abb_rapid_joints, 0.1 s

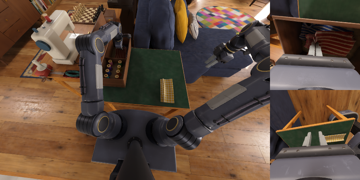R joints 27 30 3 63 -9 83 -109, 505 -442 182, 2 20 -98, -100 7 0, 26. L joints -6 60 -8 48 -16 56 97, 719 202 80, 30 0 -95, -95 -1 -30, 2. Torso joints 403. Base. Head 6 64. Camera 35 5 655, 43 4 -90, 10 -99 0
T_ROB_R: MoveAbsJ [26.5,30.4,2.8,62.7,-8.7,82.5,-109.3], vmax, fine, tool0;
T_ROB_R: g_MoveTo 25.7;
T_ROB_L: MoveAbsJ [-5.7,60.0,-7.8,47.9,-16.1,55.8,97.3], vmax, fine, tool0;
T_ROB_L: g_MoveTo 2.2;
Set_torso [403.4];
Set_base [0.0,0.0,0.0];
Set_head [5.8,64.3];

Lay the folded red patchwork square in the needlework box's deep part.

T_ROB_L: MoveAbsJ [-4.4,65.7,-7.3,39.2,-15.5,59.0,95.9], vmax, fine, tool0;
T_ROB_L: g_MoveTo 3.0;
Set_base [0.1,0.0,0.0];
